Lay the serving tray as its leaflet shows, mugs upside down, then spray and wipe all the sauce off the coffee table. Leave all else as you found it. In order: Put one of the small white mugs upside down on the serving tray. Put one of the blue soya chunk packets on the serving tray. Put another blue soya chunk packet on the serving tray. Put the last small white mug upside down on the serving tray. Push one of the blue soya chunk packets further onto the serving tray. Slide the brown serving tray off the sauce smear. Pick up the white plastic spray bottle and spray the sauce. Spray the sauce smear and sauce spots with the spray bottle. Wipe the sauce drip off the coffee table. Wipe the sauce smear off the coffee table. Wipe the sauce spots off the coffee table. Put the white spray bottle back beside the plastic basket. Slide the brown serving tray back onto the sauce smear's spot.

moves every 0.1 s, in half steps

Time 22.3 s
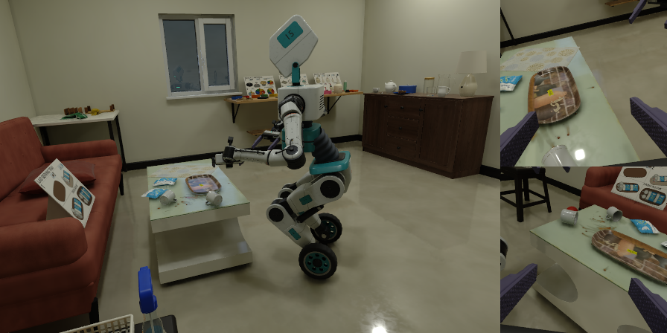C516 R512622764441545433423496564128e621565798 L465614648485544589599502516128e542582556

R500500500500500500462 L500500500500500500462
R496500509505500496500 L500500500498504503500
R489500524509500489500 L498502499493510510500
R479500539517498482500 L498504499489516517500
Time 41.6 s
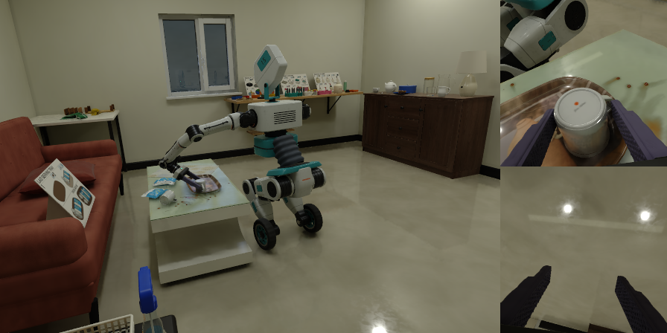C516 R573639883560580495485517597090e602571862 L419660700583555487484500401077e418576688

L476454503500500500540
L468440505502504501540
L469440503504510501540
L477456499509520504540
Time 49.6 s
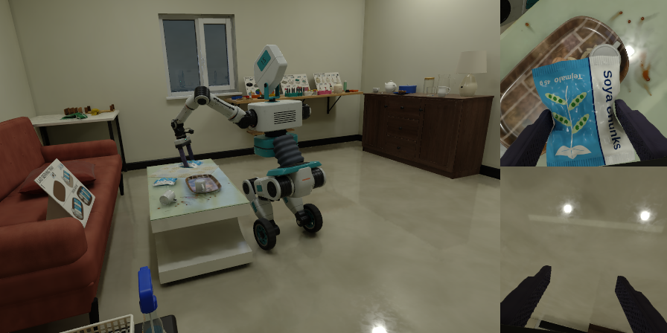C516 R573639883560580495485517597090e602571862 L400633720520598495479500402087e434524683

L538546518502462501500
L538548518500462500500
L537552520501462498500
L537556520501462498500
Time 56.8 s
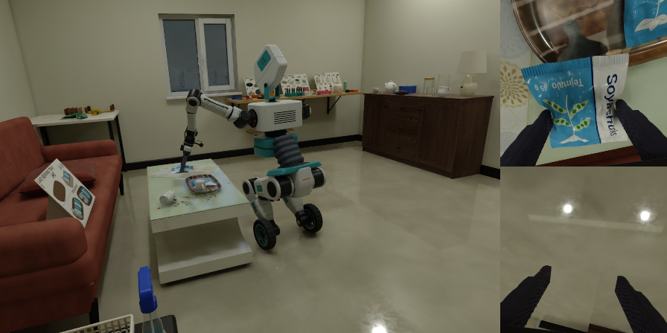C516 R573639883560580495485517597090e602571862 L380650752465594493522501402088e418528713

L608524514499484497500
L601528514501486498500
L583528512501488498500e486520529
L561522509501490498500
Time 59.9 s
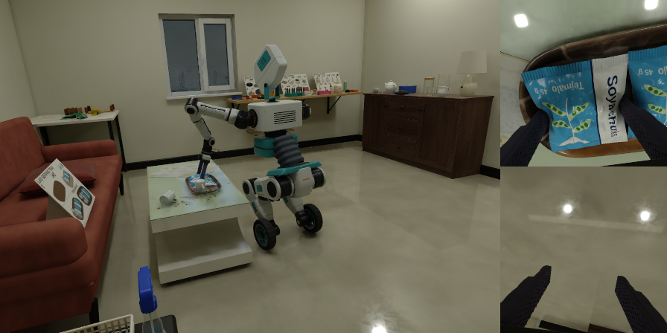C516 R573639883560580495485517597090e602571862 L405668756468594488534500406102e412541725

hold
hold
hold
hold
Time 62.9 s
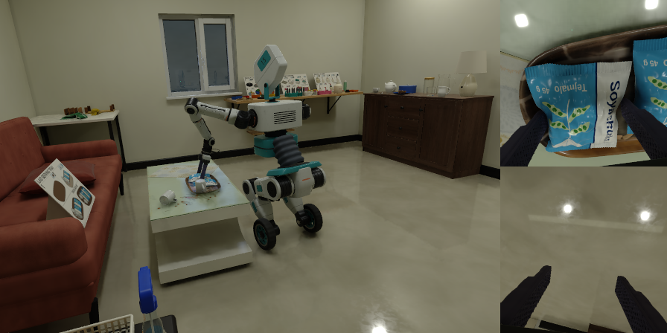C516 R573639883560580495485517597090e602571862 L405668756468594488534500406102e412541725

hold
hold
hold
L500476500e507476493
L502448501501498498500e516456479
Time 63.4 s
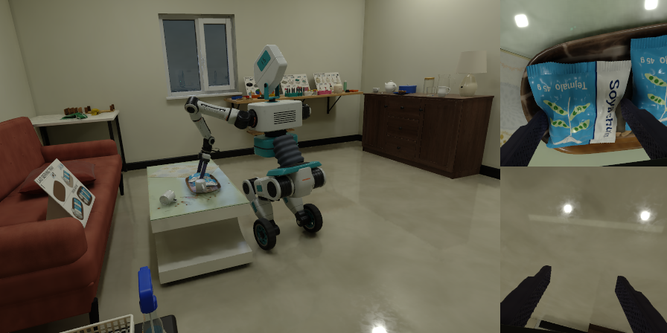C516 R573639883560580495485517597090e602571862 L405664756468594488534500406102e412540725

L507432512507494497500e522450464
L514432522514490497500e523456455
L523444534522486496500
L529456543526484493500
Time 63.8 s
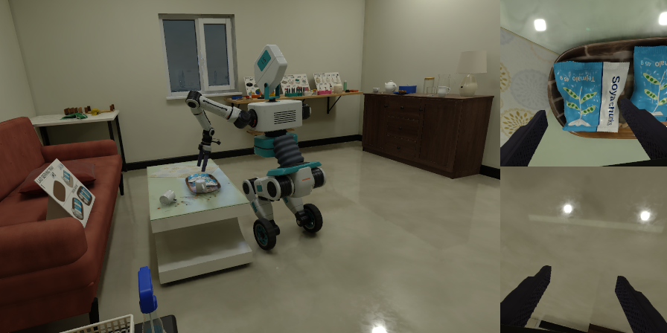C516 R573639883560580495485517597090e602571862 L409651761472596498542511410102e417530714

L531464547529482493500
L530462549532480492500
L530462549532480492500e511504454
L528464548529482493500e510504463
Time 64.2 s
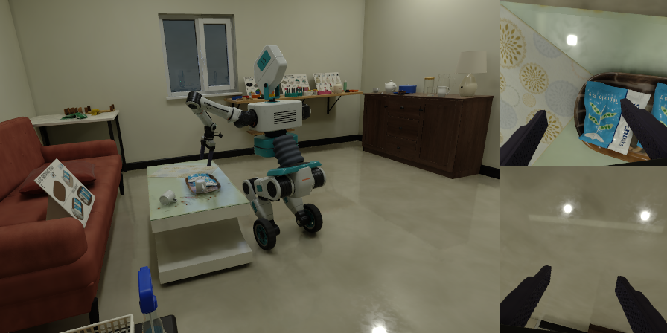C516 R573640883560580495485517597090e602571862 L416642772476596517556527422102e419531704

L524470540525486495500e507508471
L517478528518490495500
L509488516509494497500
hold
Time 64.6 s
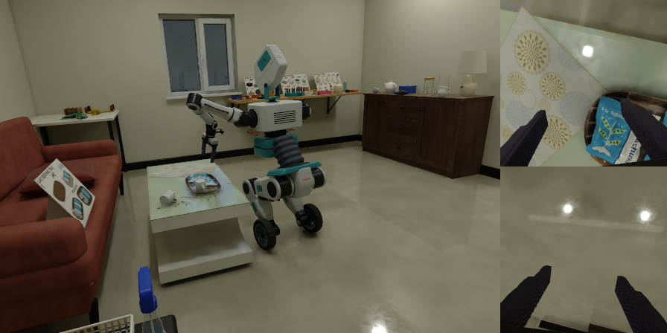C516 R573639883560580495485517597090e602571862 L419638777478594526562534429102e420532699

hold
hold
hold
B498500499
B492500497
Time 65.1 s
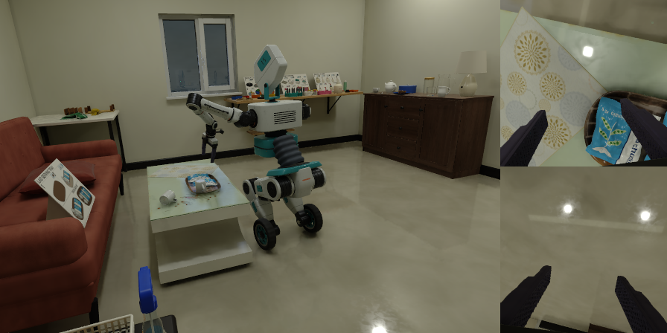C516 R574640883560580495485517597090e603571862 L419638777478594526562534429102e420532699

B483500494
B475500490
B467500487
B460501484
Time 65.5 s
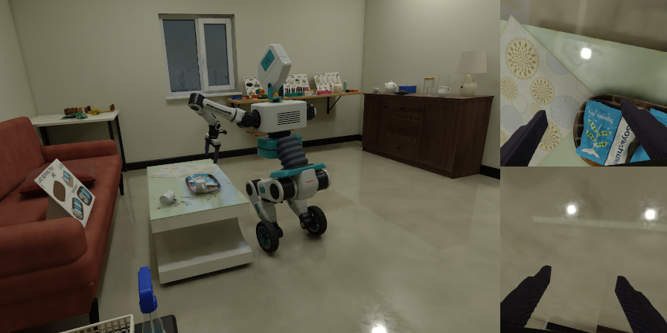C516 R584640871559580493489517598090e611571852 L426638771479594526559534427102e424532694

B453501481
B447501479
B442501477
B437502475
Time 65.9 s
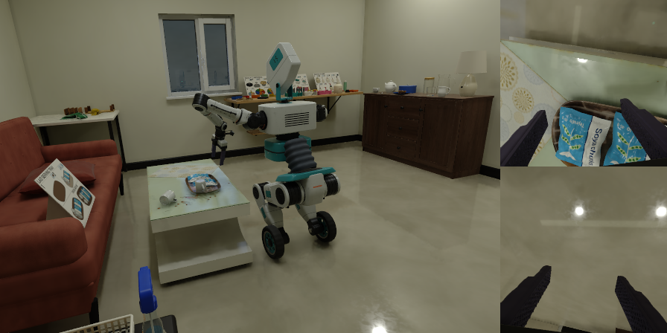C516 R604640847559580489495517598090e629571827 L440638757481594528554534423102e432532682

B434502473
B432502472
B431501472
R501500498 B430502472
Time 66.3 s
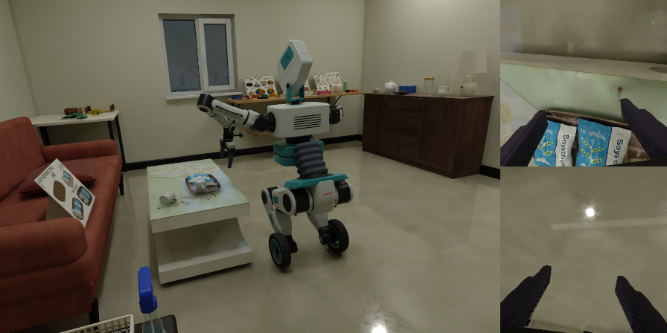C516 R627640815558580484503517598090e649571794 L456638740483594529548534419102e441532665

B431502472
B433502473
B435501475
B439501476
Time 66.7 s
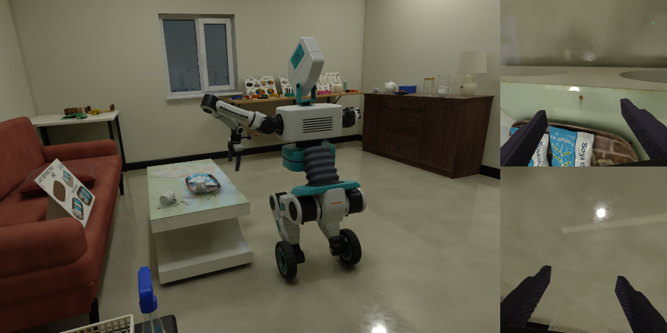C516 R646640782556580479511517598090e667571758 L469638721485594531541534415102e449532648

B444501477
B450501479
B456501483
R499500502 B463501486
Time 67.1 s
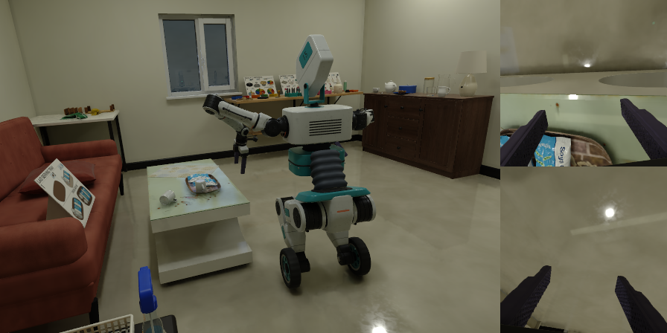C516 R658640760555580476517517597090e679571731 L478638708487594531536534413102e454532634

B471500488
B479500491
B488500495
B495500499
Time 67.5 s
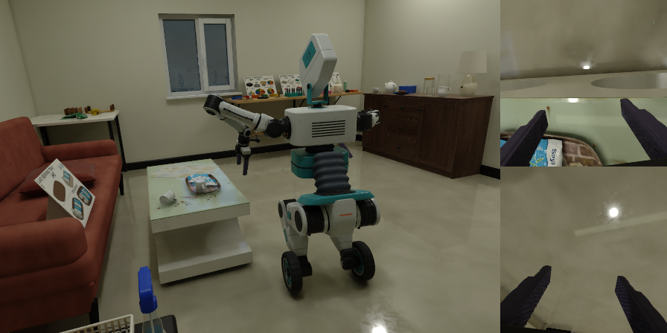C516 R663639748554580475519517597090e683571719 L482638701488594532534534412102e456532628

B497500505
B495500514
B490500524
R497500501 L498500499 B485499533
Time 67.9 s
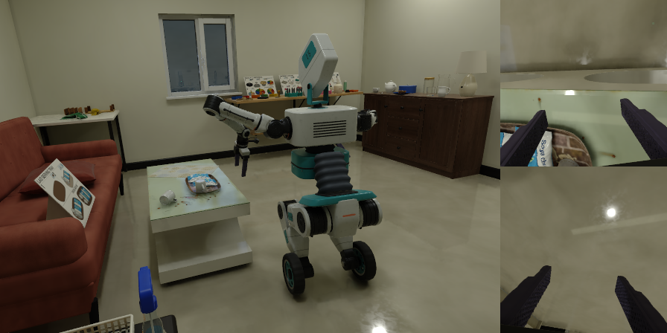C516 R657640749555580478514517597090e680571720 L478638693486594531538534414102e456532621

B481499541
B478499549
L499500497 B476499557
B473499563
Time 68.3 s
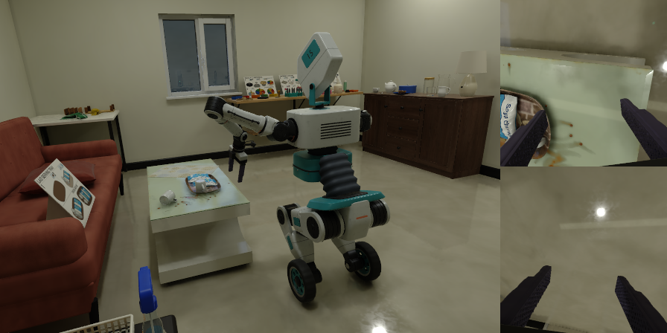C516 R639640749558580486499517598090e668571724 L472638665482594529551534421102e461532592

R499500502 B471498569
B469498573
B467498577
B466498579
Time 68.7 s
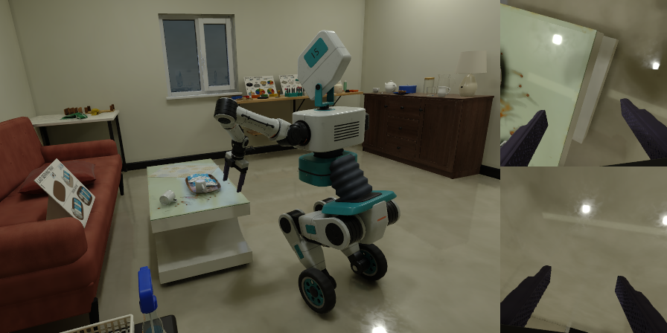C516 R614640744560580500477518596090e648571726 L471638624476594524568534435102e476532552

B466497580
R500500500 B466497580
B466497580
B467498578
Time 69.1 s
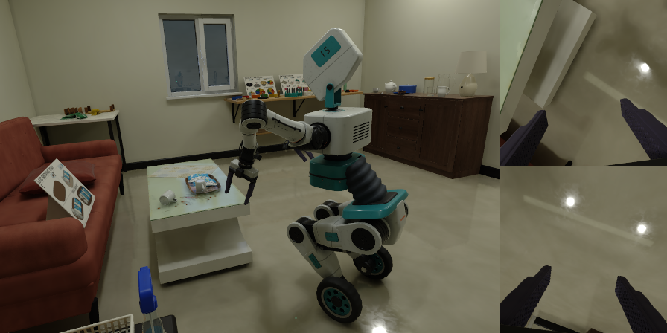C516 R593640735559580513457518588090e627571724 L478638587471594518580534451102e503532513

B469498574
B470498570
B472498565
B475499558
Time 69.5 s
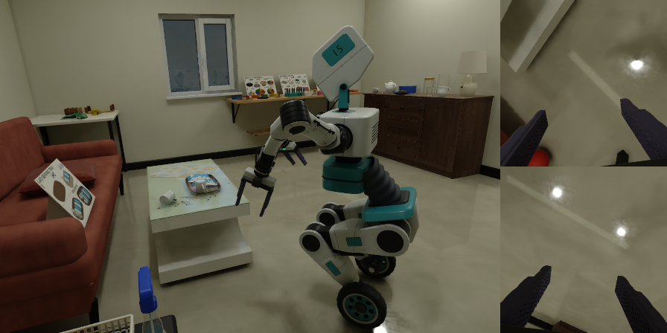C516 R572639719554580526437517576090e609571717 L495638548468594511589534471102e533532485

B479499551
B482499544
R502500501 L499500502 B485499535
B488500526
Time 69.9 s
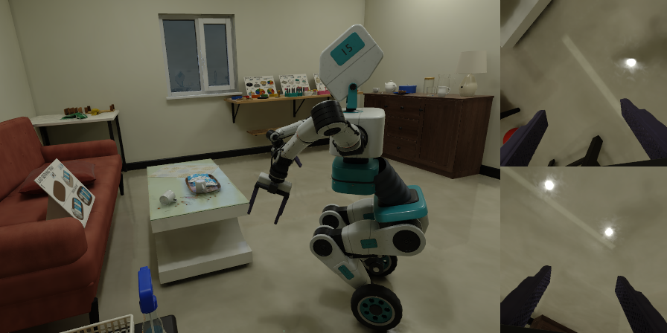C516 R563639710550580532429517568090e599571711 L507638532467594507592534482102e555532471

B493500517
R502500501 L499500502 B497500508
B503500506
B512500511
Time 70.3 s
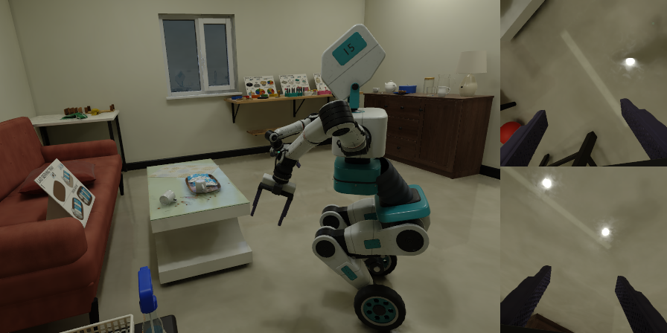C516 R559639707549580534426517565090e596571710 L510638527466594506593534485102e560532468

B522501521
R498502499 B531501531
L501500498 B539501541
L501500498 B547502549
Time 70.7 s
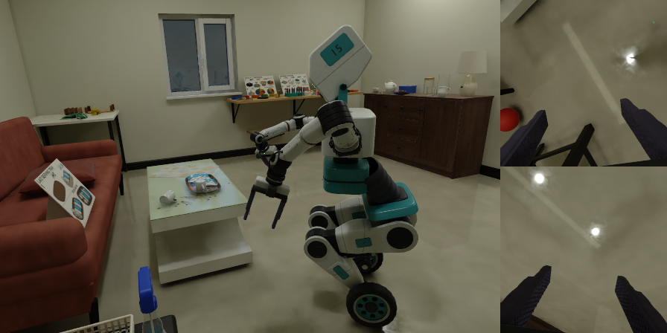C516 R533640704545580539420517557090e573571710 L502638519466594502594534495102e559532466

R498500499 B554503555
B560503560
B564504564
L501502498 B566504568
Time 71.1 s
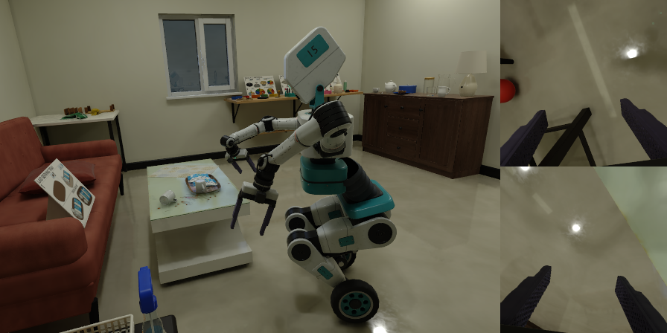C516 R485640690537580547411517541090e526571705 L490638503466594496593534513102e556532462

B567505569
L500500500 B568504569
B567504568
B563504565
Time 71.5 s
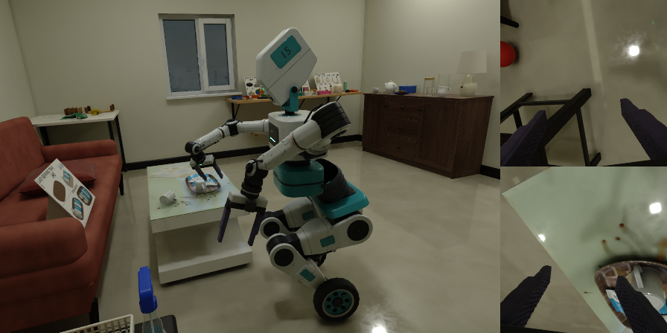C516 R437640665527580554404518522090e473571688 L481638483468594489588534532102e554532457

B559504561
B554503555
B547502548
B540502541
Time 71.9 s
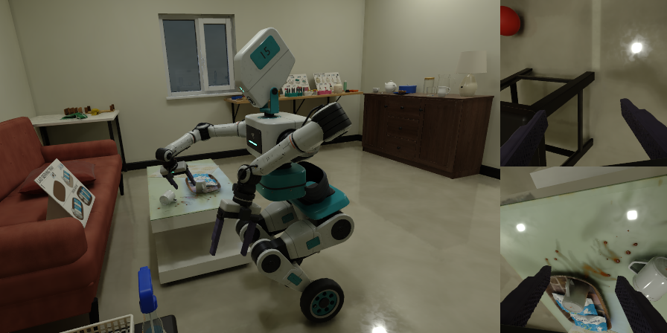C516 R404640640518580557402518506090e434571666 L477638467470594484582534546102e553532452

B531501532
B522500523
R501500503 L499498502 B512500513
R501500503
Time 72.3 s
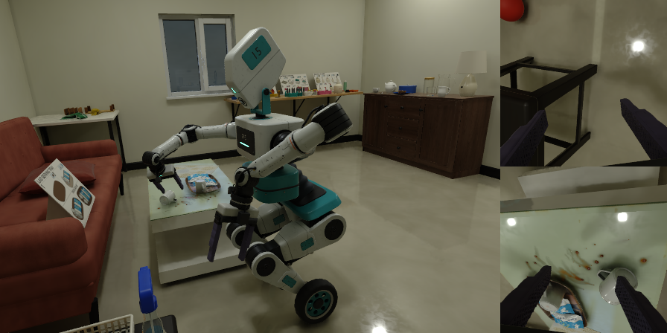C516 R393640629514580558402518500090e419571655 L476638461471594482579534551102e553532450

hold
hold
hold
hold
R482508517500506500500e498486499
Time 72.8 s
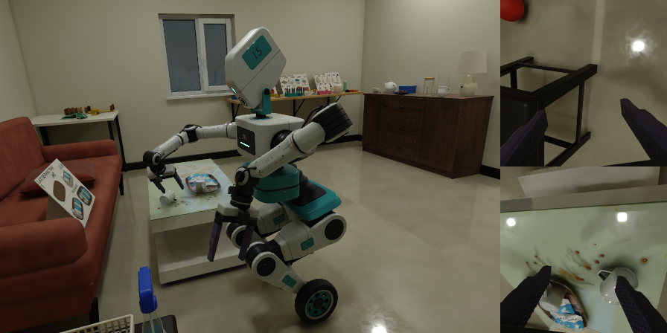C516 R394640629514580558402517500090e419571655 L476638461471594482579534550102e553532450

R462516532500510500500e498476496
R445522547500516500500e495474489
R434526557500518500500e495484482
R426528561499520502500
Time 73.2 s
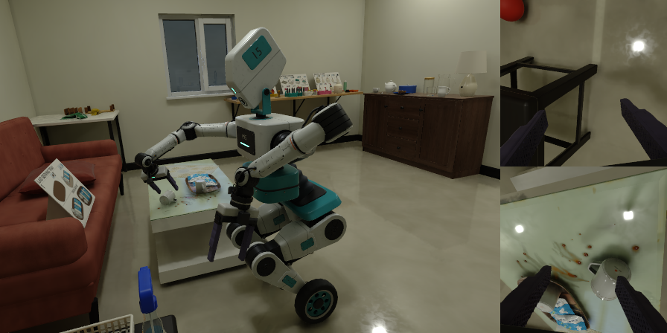C516 R383644639521580557402518511090e418567652 L476638461471594482579534551102e553532450

R429526561499518502500
R441524549499514502500
R458518534501510503500
R477510516
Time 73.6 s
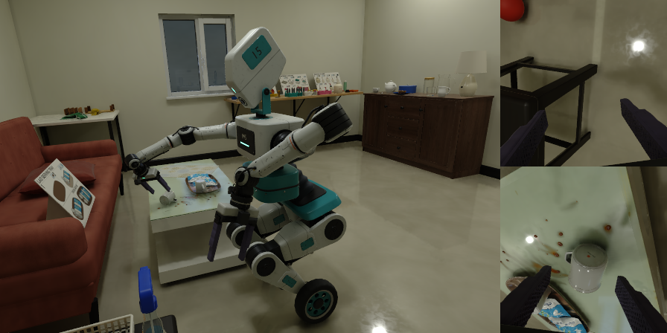C516 R370649650528580553404518523090e416572645 L476638461471594482579534550102e553532450

R492504504502500501500
hold
hold
hold
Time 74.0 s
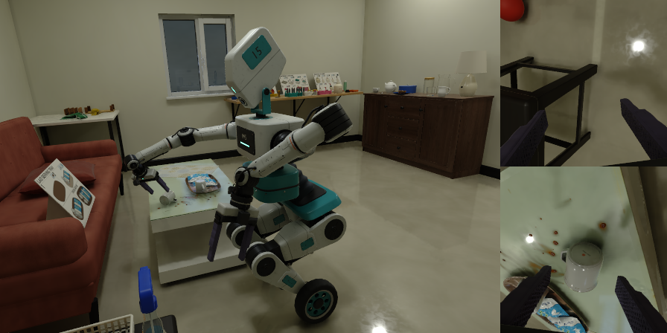C516 R369649651527580554404517523090e416572644 L476638461471594482579534551102e553532450

hold
R506518509
R512538518
R513550523498498499500
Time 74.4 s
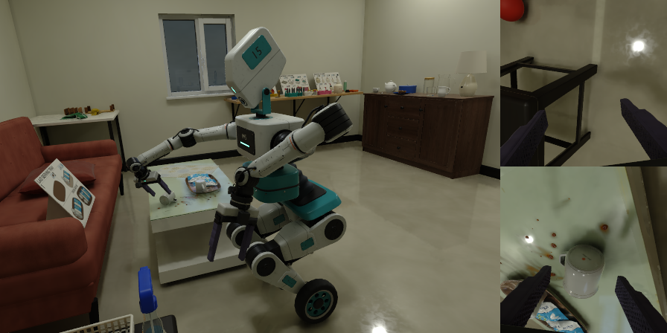C516 R371655653527580554404517523090e417574645 L476638461471594482579534551102e553532450

R512550522
R512544522
R510534521
R509526518
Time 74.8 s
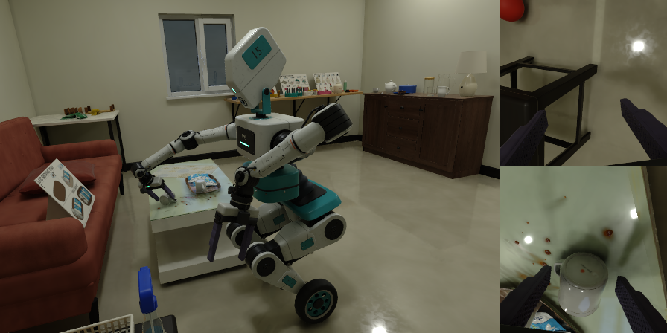C516 R373663658527580553404518522090e418578648 L476638461471594482579534551102e553532450

R507524514499500502469
R505516511
hold
R500500500
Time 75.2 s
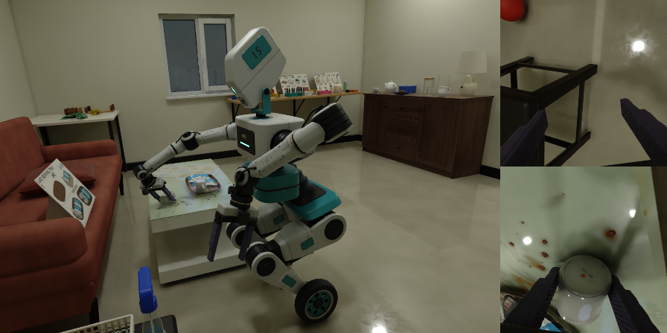C516 R374666660527580553404517522066e418579650 L476638461471594482579534551102e553532450

hold
hold
R500474500
R502446501500500500490
R512428508492502504500
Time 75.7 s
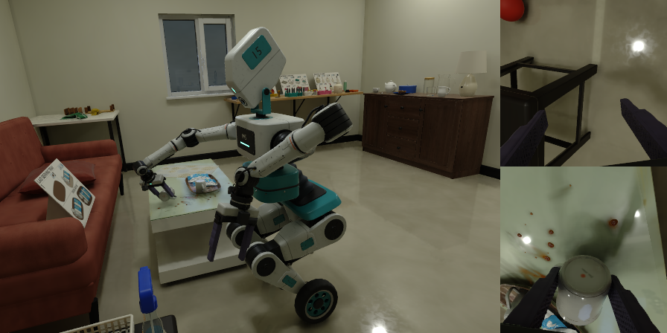C516 R374659660526581552404517522066e419576653 L476638461471594482579534551102e553532450

R525426517484506509500
R538436525477510513500
R547450531471512514500
R551456532468512515500
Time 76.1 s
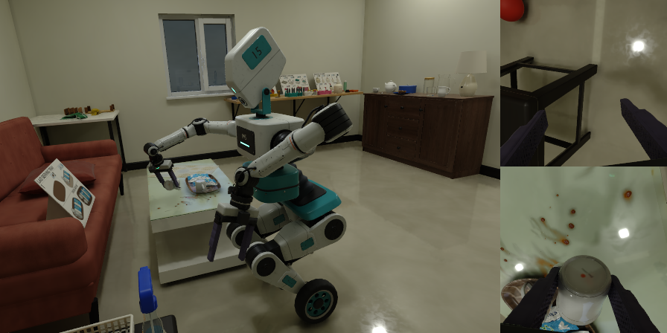C516 R383646665519592535404510526066e430566677 L476638461471594482579534551102e553532450

R549458530468512515500
R548460529470512516500
R549464530470512516500
R548468532469512518500
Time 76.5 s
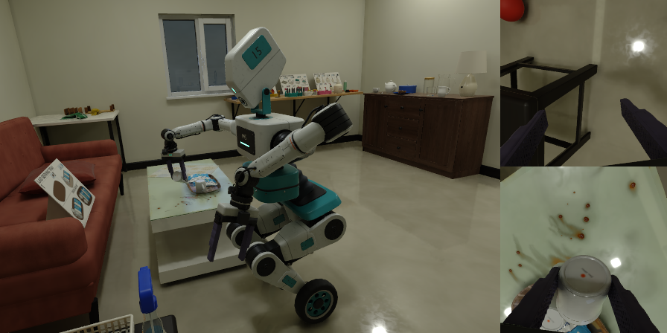C516 R394638672507599512405503532066e452565697 L476638461471594482579534551102e553532450

R547472531469512518500
R547476531470512516500e614524542
R547478531470512516500e612530531
R547484531468510515500e609534520
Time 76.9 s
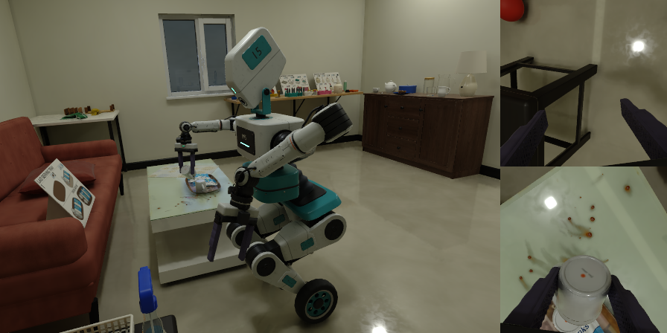C516 R404633679493599489409498541066e477570707 L476638461471594482579534551102e553532450

R547488531469510518500
R546494533469512518500
R546496533469512518500
R546502533470510516500
